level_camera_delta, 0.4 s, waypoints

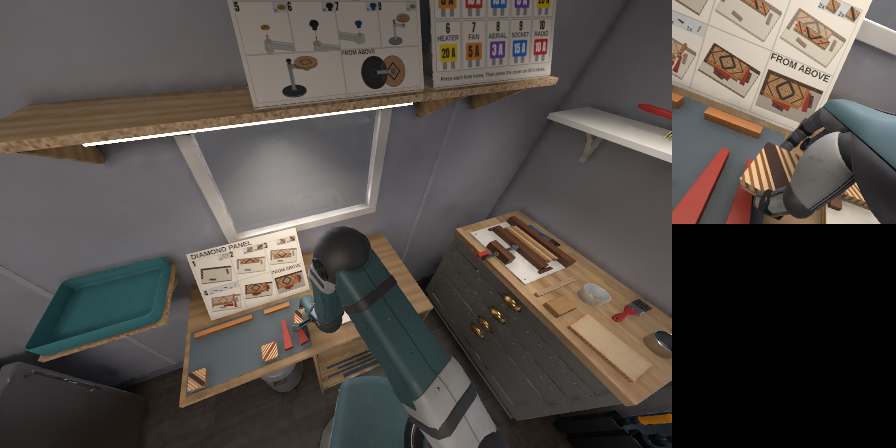R -129 846 359, -35 93 -9, -21 1 98, 33, tips 15 13 124, 15 79 125, 6 45 63. Base. Camera 942, 0 70 71, 100 0 0

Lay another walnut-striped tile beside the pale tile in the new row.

R629498579501522487485t500513498i501488498m500500500
